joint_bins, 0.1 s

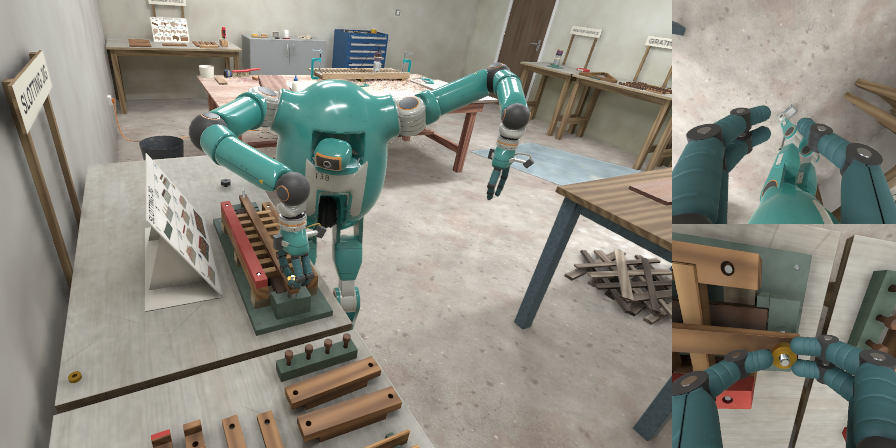R joints 93 45 -82 75 93 -78 20, 564 -140 112, 7 2 -100, 87 49 7, 15, tips 0 -18 130, 12 14 131, -12 14 131. L joints 77 126 -73 126 -70 79 -23, 259 469 213, 0 0 -100, 76 -65 0, 25, tips 0 22 146, 12 -21 147, -12 -21 146. Torso joints 483. Base. Camera 1322 -159 721, -85 12 -51, 10 99 8

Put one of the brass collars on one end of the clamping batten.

127 128 128 128 127 129 128 1 128 128 128 128 128 128 128 128 128 128 128 128 128 128 128 128 51 128 128 128 128 128 128 128 128 128 128 128 128 128
